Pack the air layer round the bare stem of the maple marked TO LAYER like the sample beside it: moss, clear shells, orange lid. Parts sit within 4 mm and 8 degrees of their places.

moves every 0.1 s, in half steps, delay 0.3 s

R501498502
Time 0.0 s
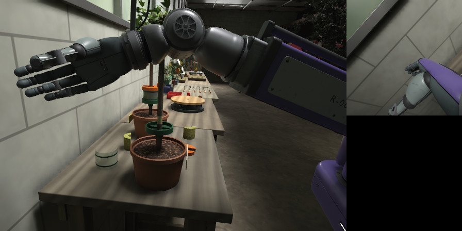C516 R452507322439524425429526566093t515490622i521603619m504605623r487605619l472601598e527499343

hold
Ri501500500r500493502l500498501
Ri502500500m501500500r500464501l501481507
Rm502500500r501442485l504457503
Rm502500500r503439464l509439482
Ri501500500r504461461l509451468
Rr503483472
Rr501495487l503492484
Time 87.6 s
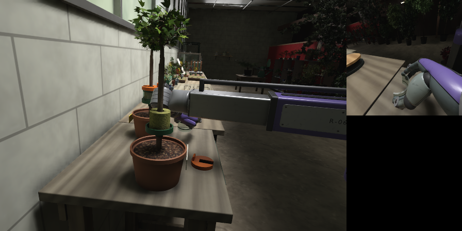C516 R518566455496568573600500506054t515509623i524580623m506577623r492530572l484530562e517534406

R505488485496474498500
R503486482496468498500r500500496
R503486477496464498500
R499484475495462499500
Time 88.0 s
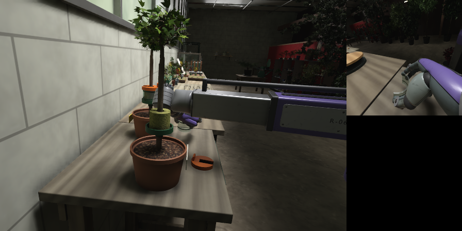C516 R518566453491569572599500512054t515510623i524581623m506577623r492528568l483530558e520533404

R498484476495462499500
R496484477495462499500
R496484477496460498500
R493482476497460499500
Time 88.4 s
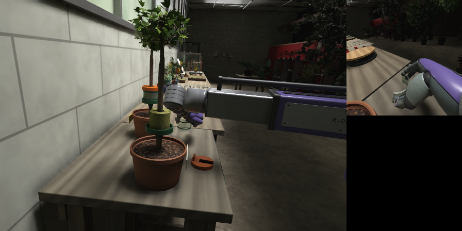C516 R518563449476571566593499536054t515510623i524581623m506577623r492528565l483531557e529530397

R490482475497460499500
R489482476495460499500
R490482475495460499500
R490482475496460498500
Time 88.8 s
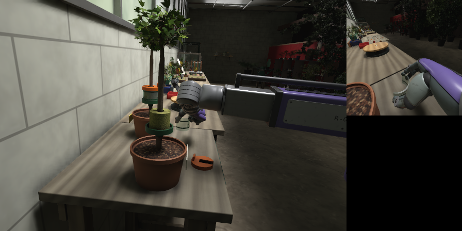C516 R516560444460574555580499560054t515510623i524581623m506577623r492528565l483531557e539527391

R490482475496460498500
R489482476496462498500
R488480475497462499500
R487480473497460499500
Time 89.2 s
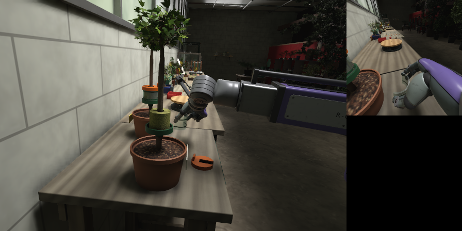C516 R513557438448576539560500580054t515510623i524581623m506577623r492528565l483531557e548523388

R487480473496460500500
R488480475497460499500
R488480475497460499500
R487480473496460498500
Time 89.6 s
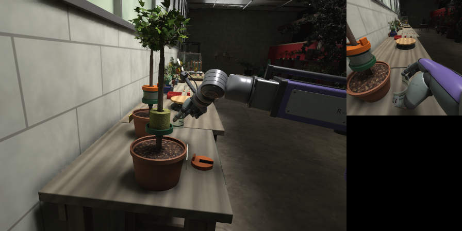C516 R510554432441578523537501593054t515510623i524581623m506577623r492528565l483531557e556519387

R487480473496460498500
R487480470497460499500
R487480470498462501500
R487478470498462501500
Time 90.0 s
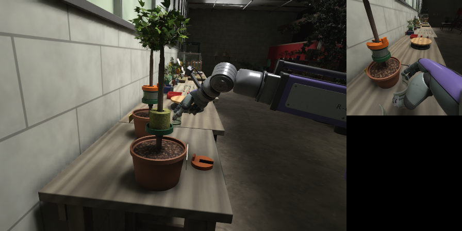C516 R506550426439579504510503599054t515510623i524581623m506577623r492528565l483531557e561516389

R487478470497460499500
R489478469497460499500
R489478469498460501500
R488478468499460503500
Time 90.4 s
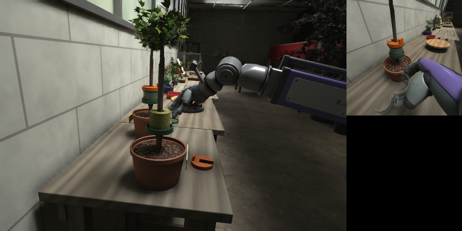C516 R503546419440579486483504598054t515510623i524581623m506577623r492528565l483531557e564512391

R488480468499460503500
R490480467498460501500
R491478468498460501500
R491476468499460503500
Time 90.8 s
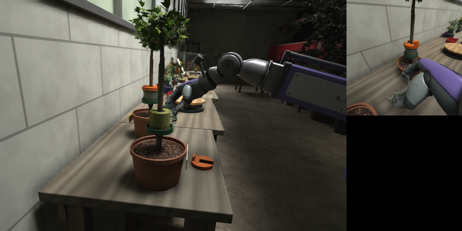C516 R501542412447579470456505590054t515510623i524581623m506577623r492528565l483531557e565509394

R491478468499460503500
R490480467499460503500
R491480468498460501500
R491478468498460501500
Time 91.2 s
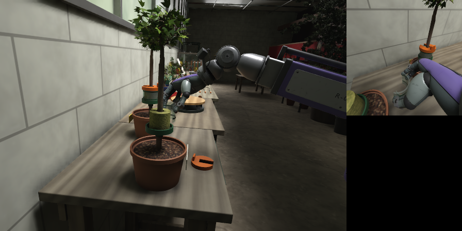C516 R499538404456578456433504574054t515510623i524581623m506577623r492528565l483531557e564506398

R491478468498460504500
R491480468498460504500
R491480468498460504500
R492480470499462503500
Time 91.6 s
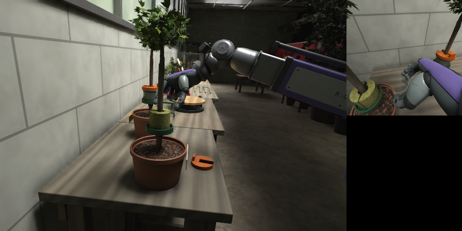C516 R497534397470578445415504553054t515510623i524581623m506577623r492528565l483531557e560502402

R494482473499466503500
R494484478499472503500
R495488484498478501500
R499492491498486501500
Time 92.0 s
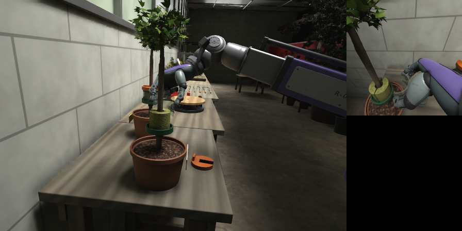C516 R495530390484577438404502528054t515510623i524581623m506577623r492528565l483531557e553500406

hold
Rt499512498r500501498
hold
hold
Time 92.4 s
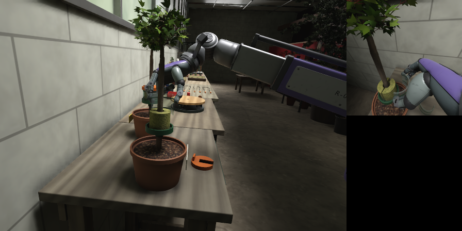C516 R495528387493577436401501512054t515510623i524581623m506577623r492528565l483531557e548498408

R500502493498500501500
R500506484496502500500
R498508473493502500500
R498506469491500501500t501512498
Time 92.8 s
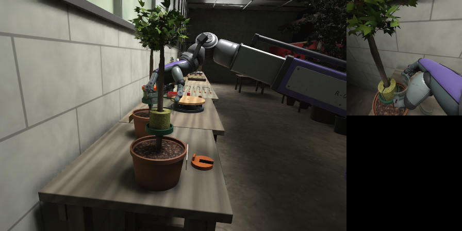C516 R495528387493576436401501511054t514510623i524581623m506577623r492529564l483531557e548498408

R498506469491500501500
R498508473492500502500
R501510481494500501500
R501510490
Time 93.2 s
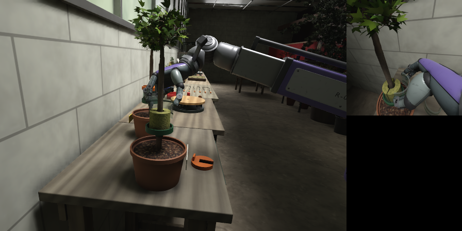C516 R494529382493574433401501512054t514510623i524581623m506577623r492529564l483531557e548501405

R501508497
R503508501
R503506505
R502504508
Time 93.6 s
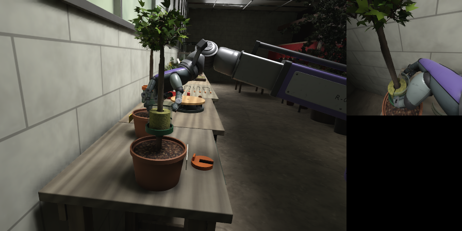C516 R494531377492571430401501512054t515510623i524581623m506577623r492529564l483531557e548504403

R503502505504500500500
R502502499511500498500
R501502495513500499500
R500502493513500499500t502512498
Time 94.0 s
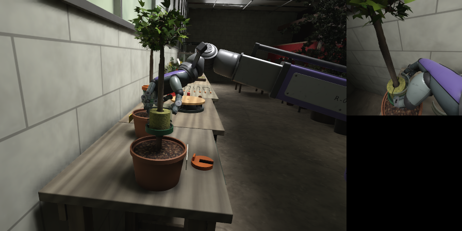C516 R494533378492571430401501512054t515510623i524581623m506577623r492529564l483531557e548505403

R502502492512500500500
R501500490509500499500
R501500495506500499500
hold
